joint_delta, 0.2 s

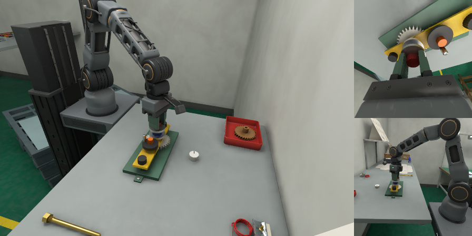R joints 30 16 105 0 60 168, 430 -212 106, 0 0 -100, -30 -96 0, 27. Torso joints 479. Base. Camera 621 -750 482, -19 83 -53, 97 25 5

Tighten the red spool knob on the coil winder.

R500500500500500500515
